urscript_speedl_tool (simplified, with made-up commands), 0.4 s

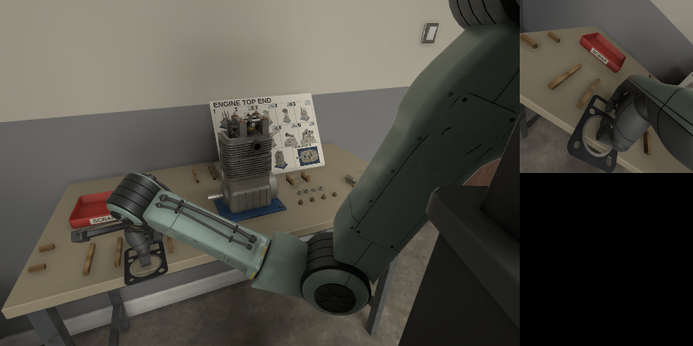R -279 458 485, -2 100 2, -40 -3 92, 6, tips 23 37 128, 24 72 130, 8 52 86, -13 49 77. Base. Camera 1218, -1 45 90, 100 1 0

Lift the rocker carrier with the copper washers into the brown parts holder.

speedl(in_tool([0.000, 0.000, -0.084, 0.01, -0.01, 0.00]), a=5)
rq_move(240)
set_thumb([-0.003, -0.006, 0.004])
set_index([-0.003, 0.013, 0.004])
set_middle([0.000, 0.000, 0.008])
set_ring([0.000, -0.002, 0.013])
set_base([0.000, 0.000, 0.000])
